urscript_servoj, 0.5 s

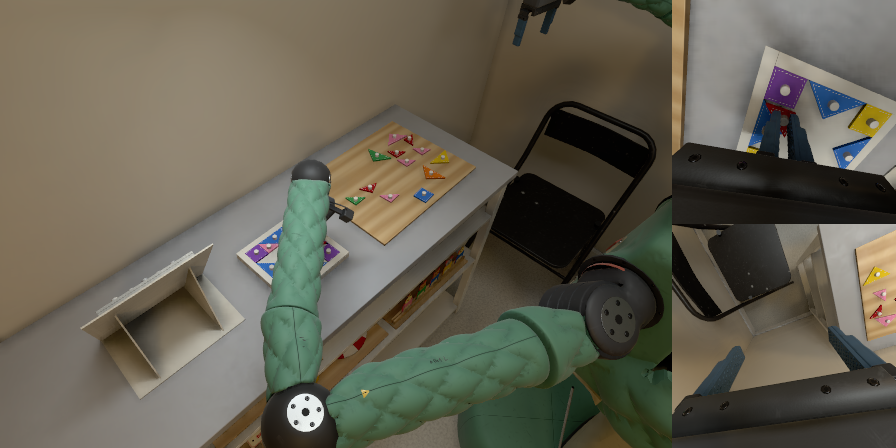R joints 120 55 -92 103 -68 108 -129, 698 -324 307, 0 0 -100, 0 100 0, 110. L joints 125 78 -120 119 98 -90 57, 614 480 44, -1 0 -100, -31 95 0, 11. Torso joints 455. Camera 5 847 912, 54 -38 -75, -58 -81 -1
servoj([2.0910, 0.9663, -1.6020, 1.7926, -1.1884, 1.8836, -2.2593]) # right
rq_move(0) # right
servoj([2.1796, 1.3676, -2.1000, 2.0815, 1.7045, -1.5731, 1.0009]) # left
rq_move(230) # left
set_torso([0.455])

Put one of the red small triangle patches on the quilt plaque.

servoj([2.1702, 1.3672, -2.1010, 2.0837, 1.6995, -1.5647, 0.9946]) # left
rq_move(235) # left
